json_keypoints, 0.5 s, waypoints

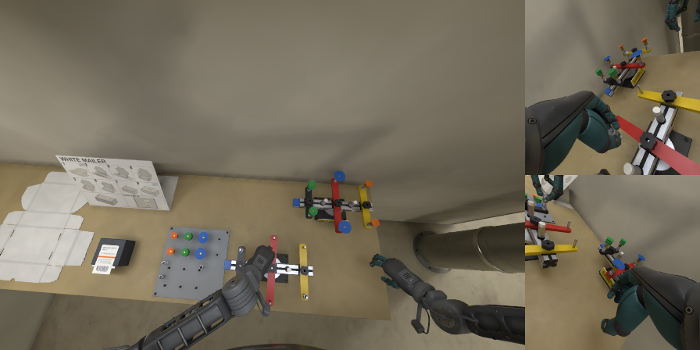R 156 -427 1053, 1 0 -100, 93 38 1, 38, tips 15 20 124, 24 73 126, 6 74 125, -10 40 66. L 214 -13 1063, 0 0 -100, -81 58 0, 10, tips 15 -34 125, 23 -59 125, 7 -60 125, -10 -41 61. Base. Camera 219 -3 1835, 40 -2 -92, -5 -100 0
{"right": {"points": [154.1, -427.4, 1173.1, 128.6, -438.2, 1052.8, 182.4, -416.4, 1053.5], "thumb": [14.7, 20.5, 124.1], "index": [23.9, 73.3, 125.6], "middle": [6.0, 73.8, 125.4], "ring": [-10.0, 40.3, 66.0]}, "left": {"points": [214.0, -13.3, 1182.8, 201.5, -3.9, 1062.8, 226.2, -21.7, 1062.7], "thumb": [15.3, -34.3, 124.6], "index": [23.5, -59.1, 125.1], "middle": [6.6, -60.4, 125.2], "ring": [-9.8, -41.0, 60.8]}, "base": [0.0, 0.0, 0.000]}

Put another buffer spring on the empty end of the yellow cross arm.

{"right": {"points": [153.9, -427.5, 1173.3, 128.5, -438.2, 1053.0, 182.2, -416.5, 1053.6], "thumb": [14.8, 19.8, 124.1], "index": [23.8, 73.8, 125.6], "middle": [6.0, 73.7, 125.4], "ring": [-10.0, 40.1, 66.0]}, "left": {"points": [240.1, -133.1, 1175.3, 233.0, -126.2, 1055.3, 247.3, -140.2, 1055.3], "thumb": [15.3, -38.6, 123.6], "index": [23.0, -58.1, 124.4], "middle": [6.5, -56.7, 123.5], "ring": [-9.8, -41.0, 60.7]}, "base": [0.1, -0.2, 0.000]}
